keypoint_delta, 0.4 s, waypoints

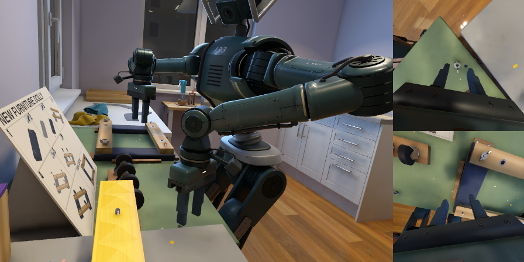R -184 200 950, -1 100 1, -71 -1 70, 49. L 19 315 533, 0 100 0, -60 0 -80, 42. Base. Camera 370, 3 23 97, 99 -11 0

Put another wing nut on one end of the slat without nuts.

R500500500 L498523504499500500502501498 B500500500
